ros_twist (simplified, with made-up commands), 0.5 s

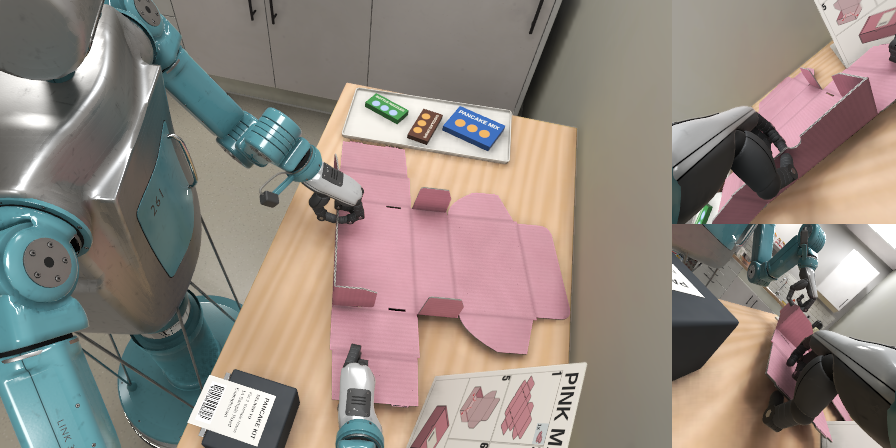R 447 -251 36, 5 41 -91, 10 90 41, 28, tips 16 17 106, 16 77 108, 6 44 75. L 425 18 119, 0 0 -100, -100 6 0, 0, tips 18 -36 106, 20 -50 107, 6 -45 62. Base. Camera 419 -512 848, 0 58 -81, 100 0 0

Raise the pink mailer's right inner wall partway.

right_twist: {linear: {x: 0.025, y: 0.058, z: 0.072}, angular: {x: -0.11, y: 0.02, z: 0.00}}
right_gripper: {position: 0.028}
right_thumb: {thumb_x: 0.000, thumb_y: 0.000, thumb_z: 0.000}
right_index: {index_x: 0.000, index_y: 0.000, index_z: 0.000}
right_middle: {middle_x: 0.000, middle_y: 0.000, middle_z: 0.000}
left_twist: {linear: {x: -0.014, y: 0.001, z: -0.095}, angular: {x: 0.00, y: 0.00, z: 0.00}}
left_gripper: {position: 0.000}
left_thumb: {thumb_x: 0.000, thumb_y: 0.000, thumb_z: 0.000}
left_index: {index_x: 0.000, index_y: 0.000, index_z: 0.000}
left_middle: {middle_x: 0.000, middle_y: 0.000, middle_z: 0.000}
cmd_vel: {linear: {x: 0.000, y: 0.000}, angular: {z: 0.000}}
